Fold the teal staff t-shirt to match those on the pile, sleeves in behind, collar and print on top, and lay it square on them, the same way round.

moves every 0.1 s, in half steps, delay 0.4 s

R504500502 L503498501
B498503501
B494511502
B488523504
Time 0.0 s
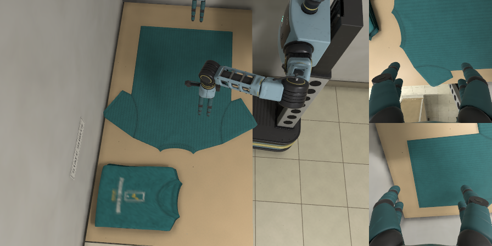C568 R518833521500600500485500401112t519434631i519566631m481566631r481434631e577787570 L524854418500600500515500599112t519566631i519434631m481434631r481566631e594783389

R505496492 L506500494 B483534506
B478542508
B474549510
B471554511
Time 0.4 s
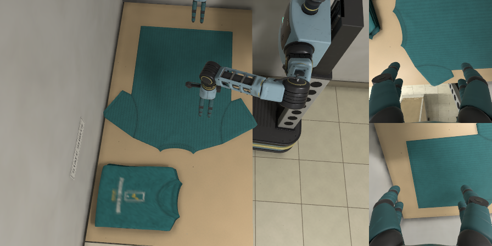C568 R519834520500600500485500401112t519434631i519566631m481566631r481434631e578787568 L525854416500600500515500599112t519566631i519434631m481434631r481566631e595783386

B470556511
B471555510
B473552510
B475547509
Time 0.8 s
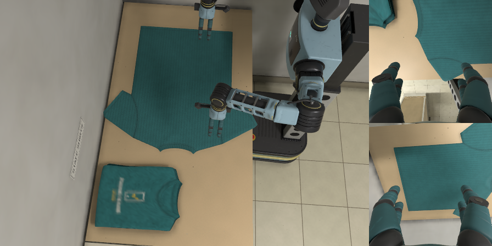C568 R526833494500600500488500401112t519434631i519566631m481566631r481434631e583787548 L535854390500600500512500599112t519566631i519434631m481434631r481566631e604783367

B479540508
B484531506
B490520504
B495509501
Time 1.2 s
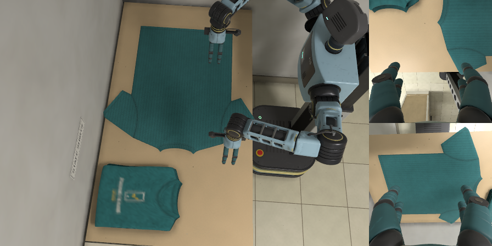C568 R535833465500600500491500400112t519434631i519566631m481566631r481434631e590787520 L547854362500600500509500600112t519566631i519434631m481434631r481566631e617783341

hold
hold
hold
hold
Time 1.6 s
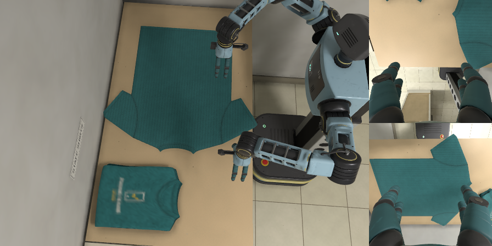C568 R540833450500600501493501400112t519434631i519566631m481566631r481434631e595787505 L554854348500600501507499600112t519566631i519434631m481434631r481566631e625782326

hold
hold
hold
hold
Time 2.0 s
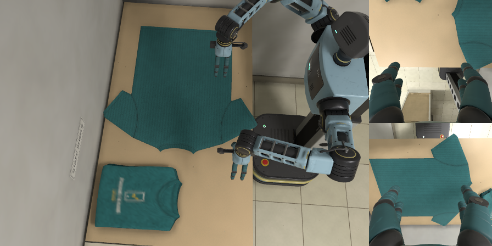C568 R539834452500600500493500400112t519434631i519566631m481566631r481434631e595787504 L553854349500600500507500600112t519566631i519434631m481434631r481566631e625783325

R507504519500494500500t500502501i500497501m500497501r500503501
R512508535500486500500t500506502i500491503m500491503r500509503
R517512550500480500500t500503501i500495502m500495502r500505502
R518516559500476500500t500509503i500486504m500486504r500514504
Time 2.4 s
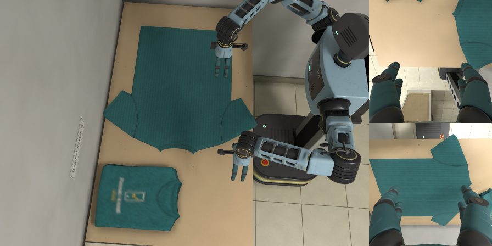C568 R540833451500600500493500400112t519434631i519566631m481566631r481434631e595787504 L554854348500600500507500600112t519566631i519434631m481434631r481566631e625783325

R518520567500474500500t500500499i500501499m500501499r500499499
R520522570500472500500t500507501i500488502m500488502r500512502
R521524574500470500500t500498498i500505497m500505497r500495497
R523528578500468500500t500500498i500503497m500503497r500497497
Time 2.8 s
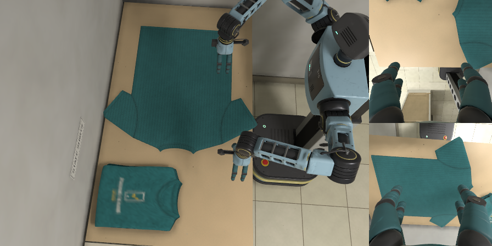C568 R542835457500600500501500400105t519438633i519560633m481560633r481440633e596787510 L554854348500600500507500600112t519566631i519434631m481434631r481566631e625783325

R522532581499466498500t500499498i500505497m500505497r500495497
R523534582501464497500t500502499i500500498m500500498r500499498
R522536585502464499500t500504500i500497499m500497499r500502499
R523540587502462499500t500504500r500504500
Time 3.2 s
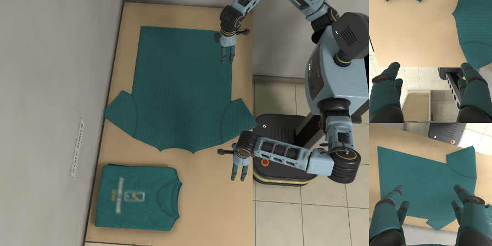C568 R545839470499600500519500402096t519442633i519555634m481555634r481445634e599789522 L554854348500600500507500600112t519566631i519434631m481434631r481566631e625783325

R523544587500460500500t500504500i500496500m500496500r500504500
R523546587500458500500t500504500i500495500m500495500r500505500
R523548587500458500500t500504500i500495500m500495500e542532552
R522550585502458499500t500504500i500495500m500495500r500504500
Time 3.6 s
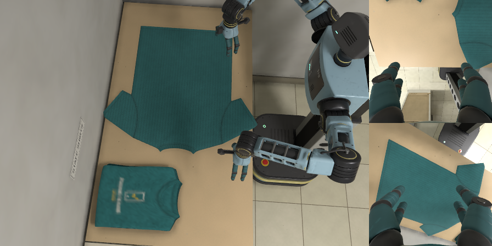C568 R548846485500600500541500409096t519444631i519556631m481556631r481443631e605793534 L554854348500600500507500600112t519566631i519434631m481434631r481566631e625783325

R522552581502458499500t500504500i500495500m500495500r500504500
R521552579502458499500t500504500i500495500m500495500r500510500
R520554577500460500500t500504500i500495500m500495500r500505500
R519556575500462500500t500504500i500495500m500495500r500504500
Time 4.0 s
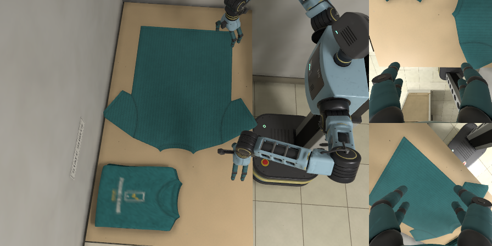C568 R552854500500600499563500422086t519449631i519551631m481551631r481448631e613800546 L554854349500600500507500600112t519566631i519434631m481434631r481566631e625783325

R518558571501464502500t500504500i500495500m500495500r500504500
R518558567503466501500t500504500i500495500m500495500r500505500
R516558563503468501500t500505500i500495500m500495500
R515558559501470502500t500505500i500495500m500495500r500505500
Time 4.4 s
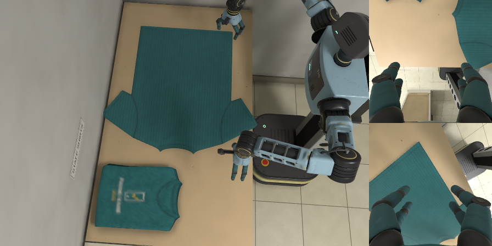C568 R555864514500600499581499441076t519454631i519546631m481546631r481455631e620806553 L554854349500600500507500600112t519566631i519434631m481434631r481566631e625783325

R513558555501472502500t500505500i500495500m500495500r500505500
R513558551500472500500t500505500i500495500m500495500r500505500
R512556546502474499500t500505500i500495500m500495500r500505500
R511554540501476502500t500505500i500495500m500495500r500505500
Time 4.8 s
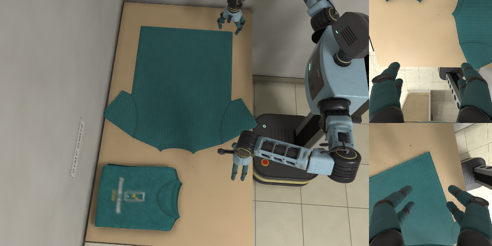C568 R558875526500600499592500460065t519459631i519540631m481541631r481459631e627813558 L554854349500600500507500600112t519566631i519434631m481434631r481566631e625783325

R509550537501478502500t500505500i500496500m500495500r500505500e509508504
R510546534501478502500t500506499i500491499m500491499r500509499
R507540531501480502500t500503500i500497500m500497500r500504500
R507536526500484500500t500507499i500489498m500489498r500511498
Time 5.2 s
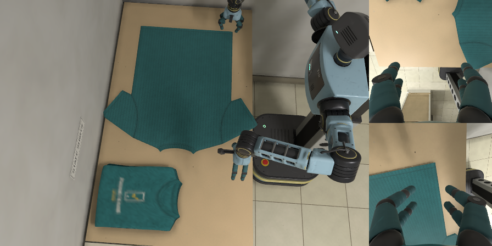C568 R560886535501600499597499476054t519465631i519535631m481535631r481464631e631817560 L554854349500600500507500600112t519566631i519434631m481434631r481566631e625783325

R505524516500490500500t500499500i500501500m500501500r500499500
Rt500499500
hold
hold
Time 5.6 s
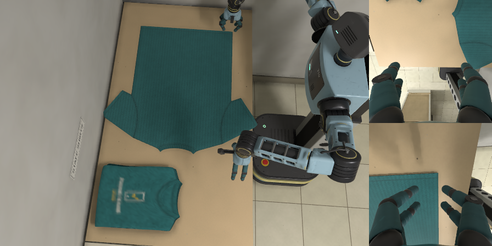C568 R561894541500600500599500489042t519470631i519529631m481529631r481471631e633819561 L554854349500600500507500600112t519566631i519434631m481434631r481566631e625783325

hold
hold
hold
hold
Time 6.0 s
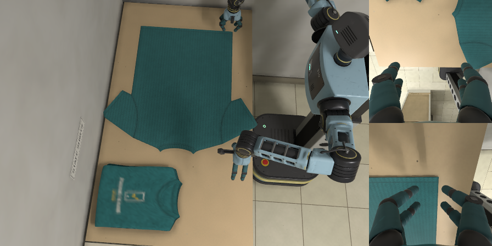C568 R562896543500600499600500493043t519470631i519529631m481529631r481470631e633820561 L554854349500600500507500600112t519566631i519434631m481434631r481566631e625783325

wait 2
L503500498
L505500492503494501500
L509502485504484502500
L513504475508470502500e522520479
L519508467511458503500e531530471
L523516465517448501500e539542464
L528528469522438501500e543556459
L529538482528432496500e542570457
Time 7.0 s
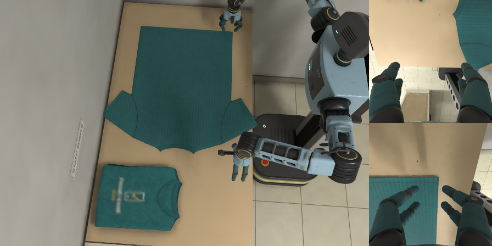C568 R562896543500600499600500493043t519470631i519530631m481529631r481470631e633820561 L554854348500600501503499600112t519566631i519434631m481434631r481566631e626783324

L525550503532428492500e535586457
R503498501 L520558528536430487500e519598462
L511562559539432480500e501610468
L504560594541440475500e479618478
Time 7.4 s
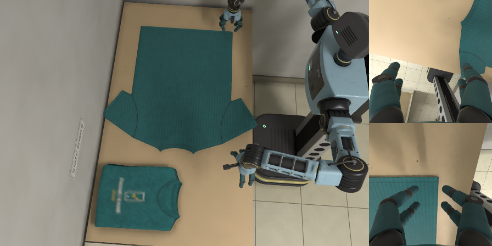C568 R562896543500600499600500493043t519470631i519530631m481529631r481470631e633820561 L558857342497599511473489596112t519566631i519434631m481434631r481566631e633790318

L497552627539448468500e458620489
L494540657534458464500
L496524675526466462500e413608519
L505508686515474464500e398566533
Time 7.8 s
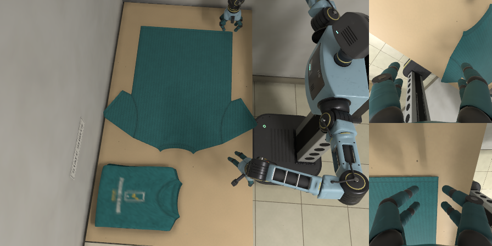C568 R562896543500600499600500493043t519470631i519530631m481529631r481470631e633820561 L561867346494595531434473570112t519566631i519434631m481434631r481566631e638807311

L515494686503482467500e385522543
L529488675491486470500e380496554
L537488654478488476500e380482565
R502498499 L544490628468488482500e389460572
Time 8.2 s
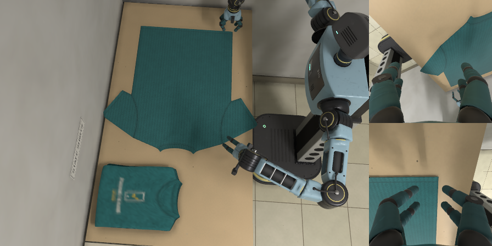C568 R562896543500600500600500492043t519470631i519530631m481529631r481470631e633820561 L560875372502586550412478542112t519566631i519434631m481434631r481566631e628829310

L545496599461486491500e405444571
Re496496498 L541502569458484500500e422428572
L534506543457482506500e439422569
L523508521459480509500e455422564
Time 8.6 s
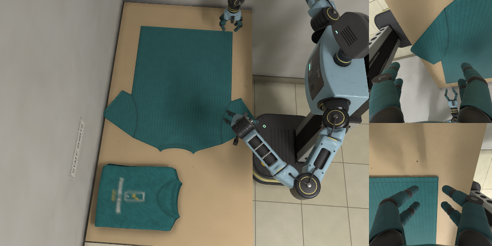C568 R562896543500600500600500492043t519470631i519530631m481530631r481470631e633820561 L564874404514587548406497533112t519566631i519434631m481434631r481566631e607831320

L513508506461480513500e466428559
L507508496466482514500e479434549
L504506491473484514500e487446539
L501504490481488512500e494460528
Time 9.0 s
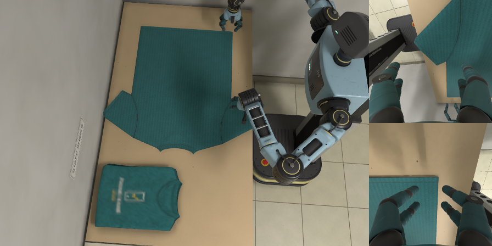C568 R562896543500600499600500492043t519470631i519530631m481529631r481470631e633819561 L571874418513596525403507524112t519566631i519434631m481434631r481566631e591820333

L501500490e497478518
L501500494495498503500
hold
hold
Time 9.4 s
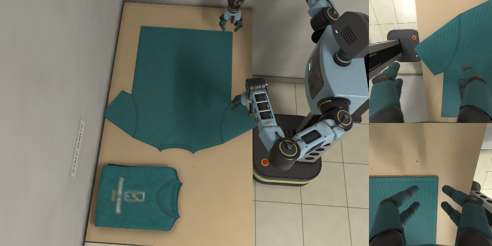C568 R562896543500600499600500493043t519470631i519530631m481529631r481470631e633819561 L573876418503600505401503511112t519566631i519434631m481434631r481566631e587808342

hold
hold
L503498498
L505498497
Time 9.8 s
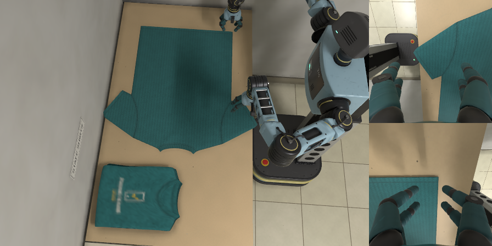C568 R562896543500600499600500493043t519470631i519530631m481530631r481470631e633819561 L572876417500600500400500508112t519566631i519434631m481434631r481566631e587804344

hold
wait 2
R502500499 L501504497t500499501i500502501m500502501r500498501
R502504499 L501512497t500494502i500509503m500509503r500491503
R502506496 L502518496t500496500i500503500m500503500r500497500
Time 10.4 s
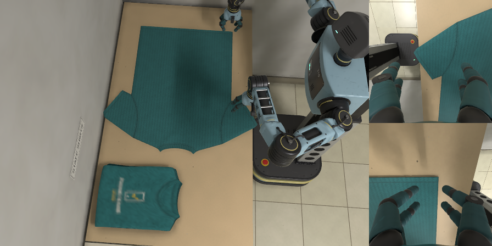C568 R562896543500600499600500493043t519470631i519530631m481530631r481470631e633819561 L573876417500600500400500508112t519566631i519434631m481434631r481566631e587804344

R502506496 L503520498t500494502i500509503m500509503r500491503
R502508496 L503522498t500499498i500500498m500500498r500500498
R502508499 L503526498t500496501i500507502m500507502r500493502
R502510499 L502528499t500487502i500520503m500520503r500480503
R501510497 L502530499t500497499i500501498m500501498r500499498
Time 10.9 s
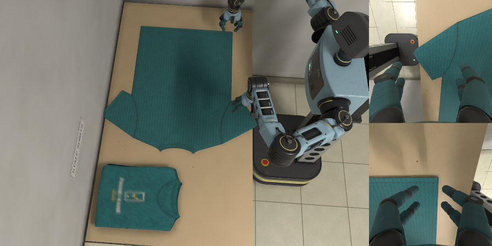C568 R562897543500600499600500492043t519470631i519530631m481530631r481470631e633819561 L573878417500600500400500508107t519562632i519439633m481439633r481561633e586805344

R501512497e496512500 L503532498i500496497m500496497r500504497
R501512497e494512499 L503532498t500503497i500497496m500497496r500503496
R502512496e494508499 L503532498t500498499i500499498m500499498r500501498
R502512496e491498496 L502534499t500495500i500503499m500503499r500497499
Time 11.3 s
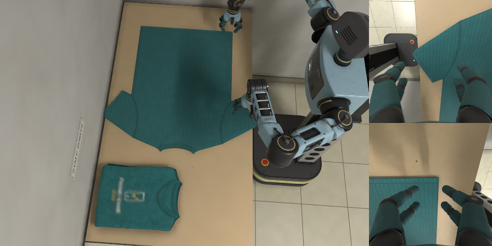C568 R562899543500600499600500492043t519470631i519530631m481530631r481470631e633819561 L573882417500600500400500508094t519556633i519446634m481446634r481554634e585807344

R501512497e492500498 L502536496t500495500i500504500m500504500r500496500
R501512497 L502536499t500495500i500505500m500505500r500495500
R501512497 L503536498t500495500i500505500m500505500r500495500
R501512497 L503536498t500495500i500505500m500505500r500495500
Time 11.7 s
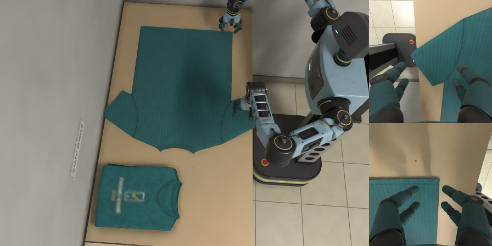C568 R562901543500600499600500492043t519470631i519530631m481530631r481470631e632821560 L573888417500600500400500508092t519555631i519447631m481447631r481553631e584810345

R502514499 L503534498t500495500i500505500m500505500r500495500
R503512498503500501500 L502534499t500495500i500505500m500505500r500495500
R501512497 L502532499t500495500i500505500m500505500r500495500
R501510497 L503532498t500495500i500505500m500505500r500495500
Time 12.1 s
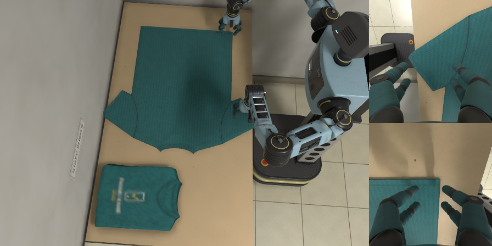C568 R561904542500600499600500493043t519470631i519530631m481530631r481470631e631821560 L573895417500600500400500508081t519548631i519451631m481451631r481549631e583813347

R501510497 L503528498501498502500t500495500i500505500m500505500r500495500
R502510496 L503528498t500495500i500505500m500505500r500495500
R502508496 L502524499t500495500i500505500m500505500r500495500
R502508496 L501522497t500495500i500505500m500505500r500495500
